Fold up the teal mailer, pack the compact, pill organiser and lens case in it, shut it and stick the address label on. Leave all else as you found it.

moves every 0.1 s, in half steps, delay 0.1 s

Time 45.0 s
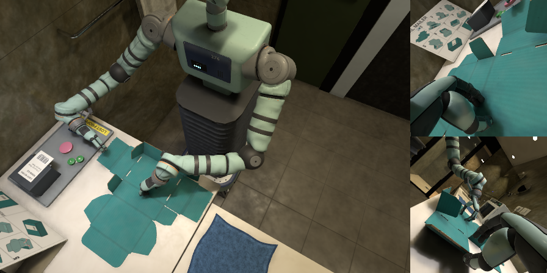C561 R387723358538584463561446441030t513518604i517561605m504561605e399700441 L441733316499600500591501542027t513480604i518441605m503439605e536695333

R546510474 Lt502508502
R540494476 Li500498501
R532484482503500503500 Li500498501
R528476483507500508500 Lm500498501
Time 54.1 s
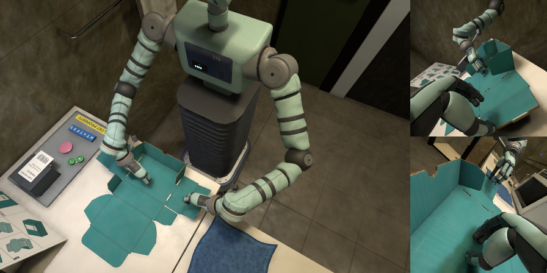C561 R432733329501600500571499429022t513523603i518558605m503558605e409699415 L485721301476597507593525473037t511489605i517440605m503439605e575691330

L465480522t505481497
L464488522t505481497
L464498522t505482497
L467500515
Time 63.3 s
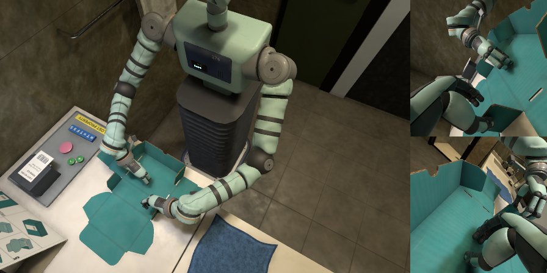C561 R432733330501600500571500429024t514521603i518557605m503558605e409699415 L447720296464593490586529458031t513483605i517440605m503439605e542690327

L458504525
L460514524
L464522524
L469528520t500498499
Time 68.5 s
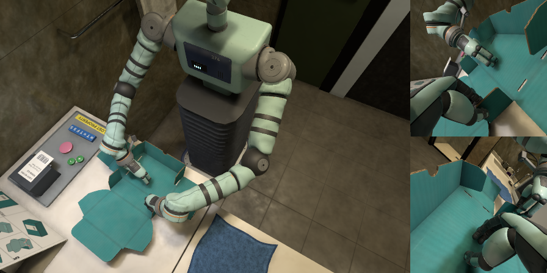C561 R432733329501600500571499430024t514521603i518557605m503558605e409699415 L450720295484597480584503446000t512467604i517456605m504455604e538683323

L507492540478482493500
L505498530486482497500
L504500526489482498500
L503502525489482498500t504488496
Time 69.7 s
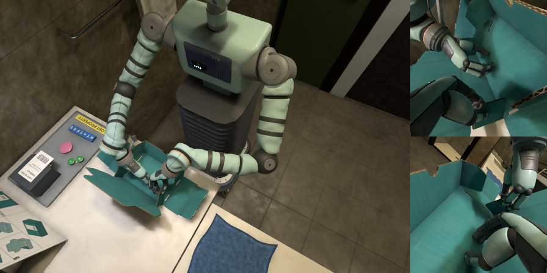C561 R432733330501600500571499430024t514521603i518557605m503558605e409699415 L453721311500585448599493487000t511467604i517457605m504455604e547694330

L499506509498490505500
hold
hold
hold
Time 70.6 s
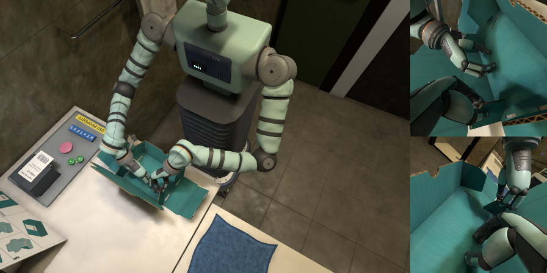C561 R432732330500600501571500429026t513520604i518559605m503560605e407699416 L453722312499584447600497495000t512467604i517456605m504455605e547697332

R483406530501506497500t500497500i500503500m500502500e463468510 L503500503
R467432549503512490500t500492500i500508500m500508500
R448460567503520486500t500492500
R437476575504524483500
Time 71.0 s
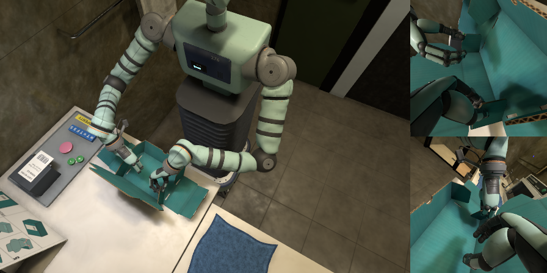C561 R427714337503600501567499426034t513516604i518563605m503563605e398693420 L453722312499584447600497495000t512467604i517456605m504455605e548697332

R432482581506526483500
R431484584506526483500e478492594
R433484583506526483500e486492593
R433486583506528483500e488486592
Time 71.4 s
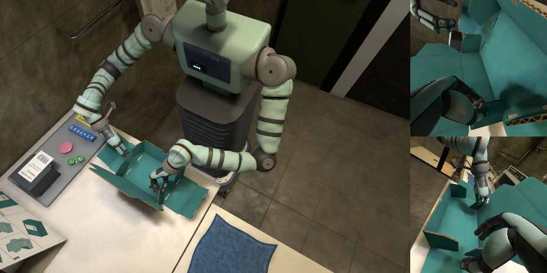C561 R413709354516599502551494414045t513511605i518568605m503568605e391691441 L453722313499584446600497495000t512467604i517456605m504455605e548697332

R434486581506526483500e493482588
R442492573504526481500
R451504562502528482500t500498500i500503500m500502500
R464520546501528480500t500494500i500507500m500507500
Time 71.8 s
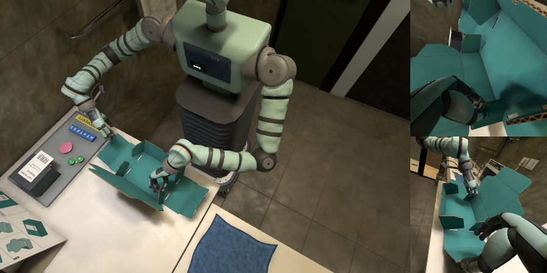C561 R399707371530595500531491405045t513510605i518568605m503568605e390688461 L453722313499584446600497495000t512467604i517456605m504455605e548697332

R478534532499528479500t500494500
R486542525497530482500
R489544521495530482500
R501546513494530483500
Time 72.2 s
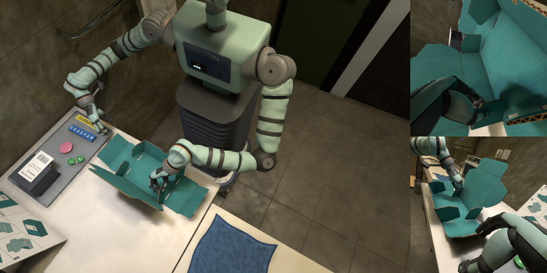C561 R393714379543590491507487401057t513505605i518574605m503574605e397692472 L453722313499584446600497495000t512467604i517456605m504455605e548697332

R520550501494530483500t500497500i500503500m500502500e561552515
R541554489492528484500t500496500i500504500m500503500 Lt506488496m500504498
R551552483490526485500
R534530489493518492500
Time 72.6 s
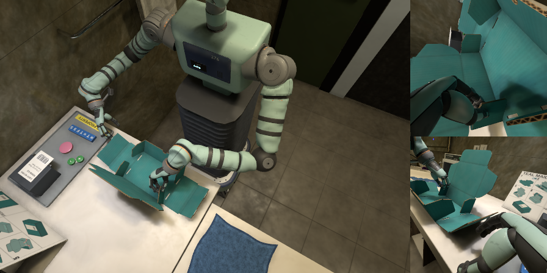C561 R396726379551582475483482403061t513502605i518577605m503576605e410703476 L453722313500584446600497495000t512467604i517456605m504455605e548697332

R513508495
hold
hold
hold
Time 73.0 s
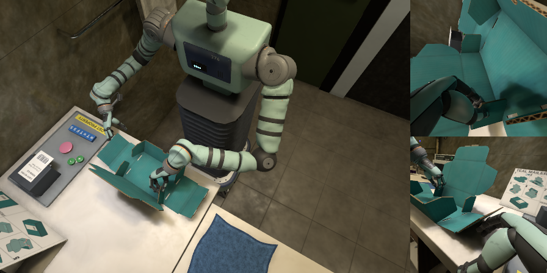C561 R401730377552579469474480406065t513501605i518578605m503578605e417707477 L453722313499584446600497495000t513467604i517456605m503455605e547697332

hold
R503496503
R505494502
hold
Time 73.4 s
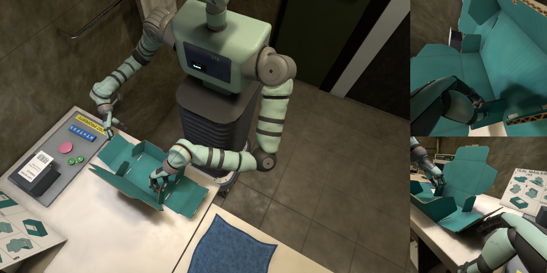C561 R401730377552579469475480405065t513501605i518578605m503578605e417707477 L453722313500584446600497495000t513467604i517456605m503455605e547697332

hold
hold
Re480484510
Re457462523
Re447450524
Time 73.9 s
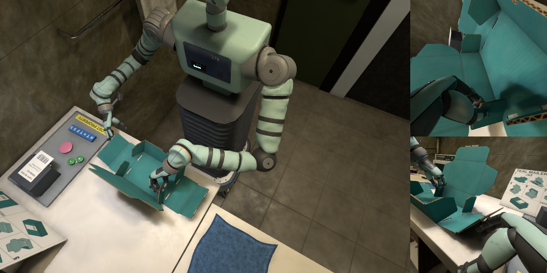C561 R401730377552579469475480405065t513501605i518578605m503578605e415706478 L453722313499584446600497495000t513467604i517456605m503455605e547697332

Re448446520
Re456450513
R503496501
hold
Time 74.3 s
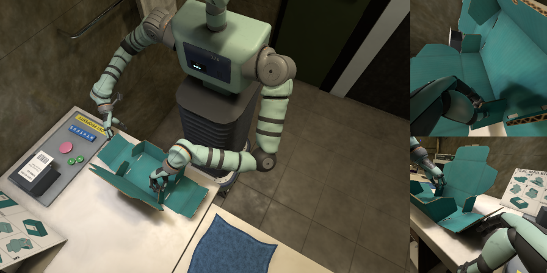C561 R401730377552580469474480405065t513501605i518578605m503578605e404694482 L452722313500584446600497495000t513467604i517456605m503455605e547697332

hold
R516490496494500502500t500499500i500501500m500501500
R530480489490502508500t500497500i500502500m500503500 Lt506480491i499513494m500507496
R545456479487506516500 Lt507470483i499520489m501511494
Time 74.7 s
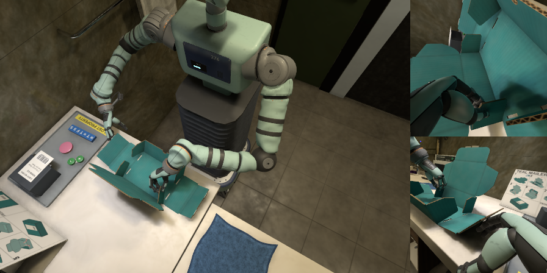C561 R402729377552579468475478406065t513500605i518578605m503578605e405694483 L453722313500584446600497495000t513467604i517456605m503455605e547697332

R560436471482510520500t500497500i500503500m500503500 Lt507468481i499522487
R564446471481512522500t500497500i500505500m500503500 L504504499i501523487m501512494
R560466473480514527500i500506500m500503500 L504508499i499522487m499513492
R556480472483518528500t500497500i501506499m500504500 L504510499i498521488m500512493
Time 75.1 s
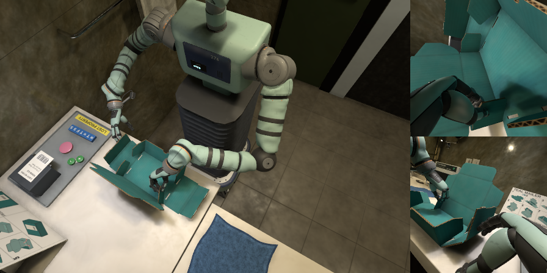C561 R413719371537581455472463411072t512497605i517581606m503581605e410699484 L452722313499584446600497495000t513466604i518457605m505455605e548697332

R553490471484520525500i501504499 L504512499m502510494
R551496472488522524500 L503514497
R548498473492526524500 L504514494
R535500478496530519500e629532462 Lm500511494
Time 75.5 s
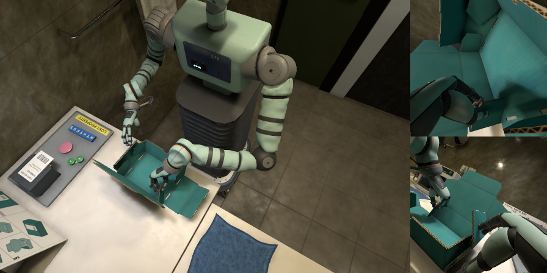C561 R424717365514580441468447421079t512493604i517586605m503585606e436714478 L452723313499584446600498495000t514465604i518457605m505456604e547697333

R521500483502532512500e604516465
R512498481505532509500i501501499e582510458
R503496475509530507500i501500499e564506448 L502510493m502508496
R494496466515520505500i501500499e523510436
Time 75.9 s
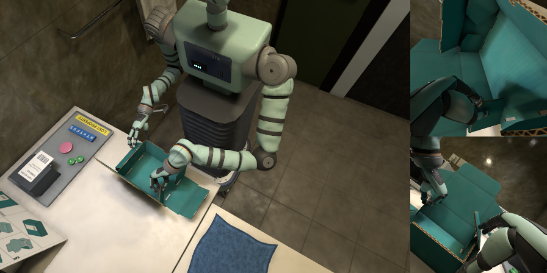C561 R429717361491580441456443430080t512493604i518586605m503585606e460719470 L453723313499584446600498495000t513465604i518456605m501456604e548698333

R487494460520508503500i501501499e480514431
R489498466520496503500i501502498e445512446
R495502474519484506500i501503498e422506470
R502508482518476508500t501501500i501503497e411500485
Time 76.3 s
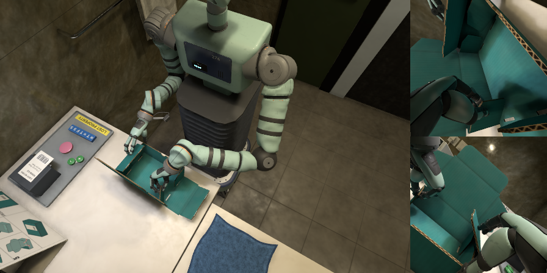C561 R427716354484586452453451427079t512493604i518584606m503585606e458722456 L453723313499584446600498495000t514465604i518456605m501456604e548698333

R507516489521472509500i501505497e410494494 Lt505469482i498523487
R506528493524474508500i501504497e430492490
R506534493524480508500t500502501e458494486
R505524496517488504500t500501500i499499501m501498500
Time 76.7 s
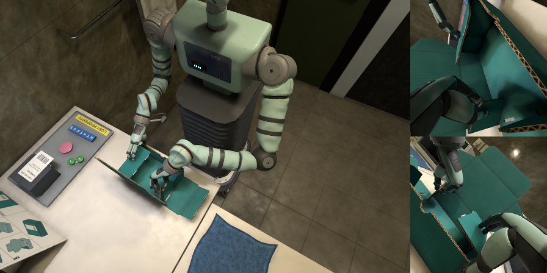C561 R427720351486592463471461413081t513493604i519588603m502587605e440721454 L453723313499584446600498495000t514465604i517456605m501456604e548698333

Ri499497502m501494501
Rm501493501
R500502500t500499500m501493501
Ri500499501m501492501
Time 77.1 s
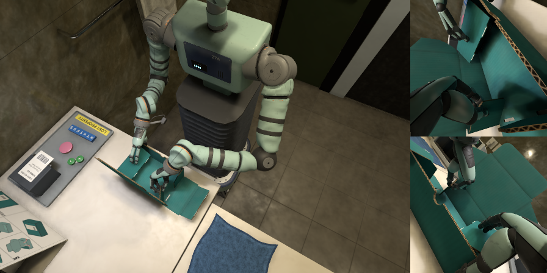C561 R428723351485594469477466409081t513494604i518587604m503589604e438721452 L453723313499584446600498495000t514465604i517456605m501456604e548698333

Rm500492501 Lt504469482
R501500502m500491501
hold
R500500496503498501500i500499500m499491501
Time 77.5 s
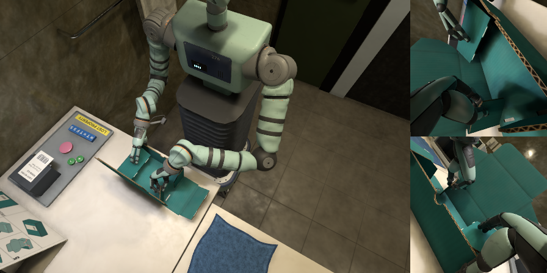C561 R428723351486594469477466409081t513493604i518586605m504588604e438721452 L453723313499584446600498495000t513465604i517456605m501456604e548698333

R501500491504496500500m499491502
R501502491504496499500
R500504494503494501500t500501500m499495501 L502508495
R499508503500488504500m499497500
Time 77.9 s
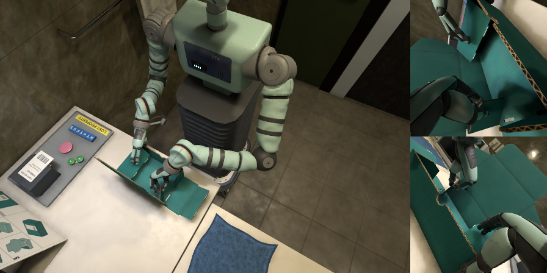C561 R428724350486594470479468408078t513493604i518585605m504582606e436720450 L453723313499584446600498495000t513465604i517456605m501456604e548698333

R497510510498482505500t499501500i500501500m499500500
R492510514497474508500t499500500m499500500 Lt503470482i498524486m503509496
R490510512499468509500m499500500
R485512506500466511500m500499500
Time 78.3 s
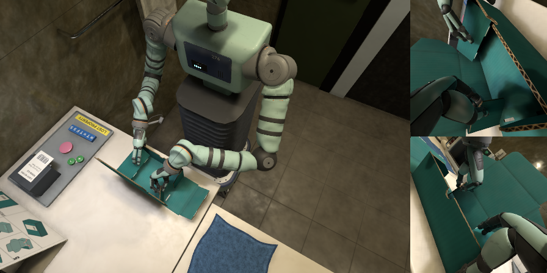C561 R427725351485593467494466406079t513493604i518586605m503584606e428718455 L453723313499584446600498495000t513465604i517456605m502456604e548698333

R481512496500468511500t500504500i500498500m500499500
R486508492498478507500t500510500i500493500m501500500
R494504496497490503500t500513500i500489500
R501502497497494503500t500507500i500489500
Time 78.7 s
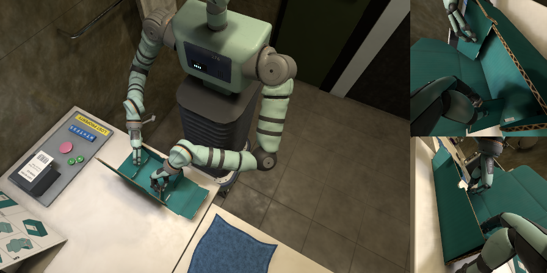C561 R424728351486592463517465408074t513497604i518582606m504586605e414711458 L453723313499584446600498495000t513465604i518456605m505456604e548698333

R501500497497492503500t500505500i500502500
R500500496494492502500t500506500i500498500m500497500
R500502496494492502500
R501502497497492503500t500506500i499494500m500495500
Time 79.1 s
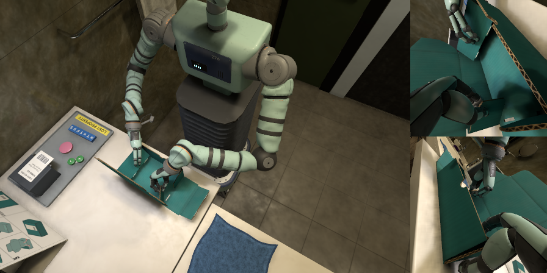C561 R424728350486590459523463410062t513507604i518578606m504585605e412710459 L453723313499584446600498495000t513465604i518456605m505456604e548698333

R501502497497492503500t500505500i500494500m500495500
R501500497498484507500t500505500i500494500m500495500
R499500496500474511500i500495500
R499502496502470512500t501505499i500495500m500496500
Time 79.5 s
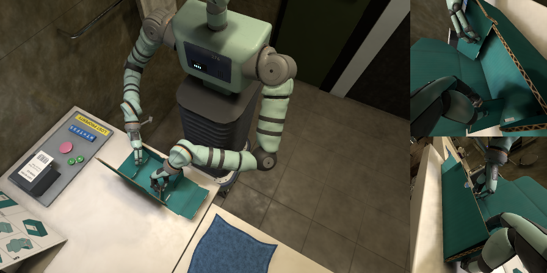C561 R424729349487589456532462414053t512511604i518574605m504580605e408707459 L453723313499584446600498495000t513465604i518456605m505456604e548698333

R497500497503470514500t500505499i500495500
R497498499503470514500t500504500i500494500m500497500
R497498499506472515500t500504500i500494500m500497500 L503508497
R498498501506472517500m500497500
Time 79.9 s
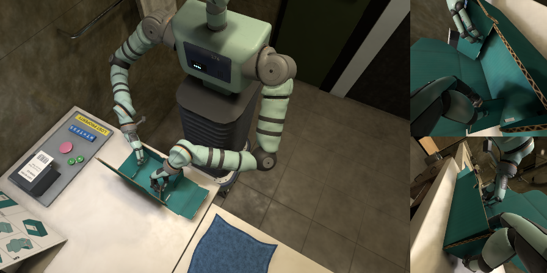C561 R423729349488588454555467423045t513516604i518571605m504576605e395695455 L453723313499584446600498495000t513465604i518456605m505456604e548698333

R498498501505472518500t500503500i500494500m500497500
R496498501502470510500t500503500m500497500
R496496501499474503500t500503500i500494500
R498496501498486501500t500504499i500494499m500497500
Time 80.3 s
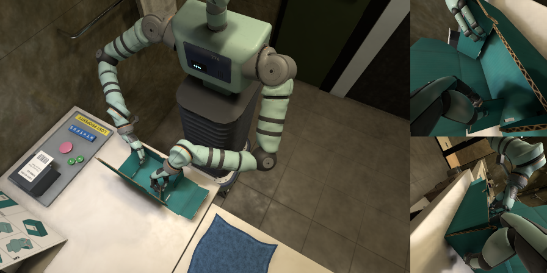C561 R423729349488588454573476436038t513520604i518568605m504573605e386683450 L453723313499584446600498495000t513465604i518456605m505456604e548698333

Rt500505499i500493499m500497500
R501498502t500505499i500492499m500496500
Rt500506499i500492499m500496500
Rt501507499i500492499m500496500
